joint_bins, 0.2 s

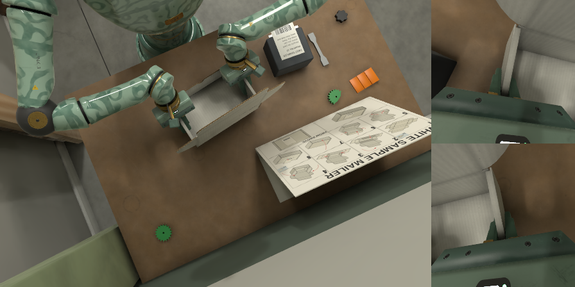R joints 72 38 -103 120 55 -90 118, 436 -126 47, 52 4 -86, 7 -100 0, 9. L joints 79 29 -112 119 62 -96 138, 421 104 45, 50 3 -86, 7 -100 0, 9. Torso joints 392. Base. Camera 605 -118 1051, -8 5 -100, 48 88 1

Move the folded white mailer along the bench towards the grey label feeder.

128 128 128 128 128 128 128 21 128 128 128 128 128 128 128 21 128 136 133 132
